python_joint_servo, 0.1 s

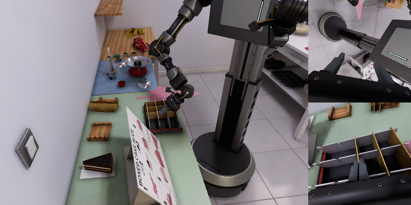R joints 38 26 -97 88 -24 -92 -28, 447 -249 46, 55 -49 -67, -67 -74 0, 2. L joints 122 39 -110 108 -71 68 -74, 376 202 567, -61 -35 -71, -61 -35 70, 80. Torso joints 915. Base. Camera 1207 404 851, -59 -55 -59, -67 74 -3
right.servo_j([0.656, 0.448, -1.685, 1.538, -0.418, -1.612, -0.481])
right.gripper.move(0.002)
left.servo_j([2.131, 0.675, -1.920, 1.892, -1.236, 1.182, -1.288])
left.gripper.move(0.080)
torso.move(0.915)
base.move(0.000, 0.000, 0.000)

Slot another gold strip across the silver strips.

right.servo_j([0.651, 0.449, -1.676, 1.536, -0.419, -1.604, -0.486])
right.gripper.move(0.014)
left.servo_j([2.131, 0.674, -1.920, 1.890, -1.236, 1.183, -1.289])
base.move(0.000, 0.000, -0.001)
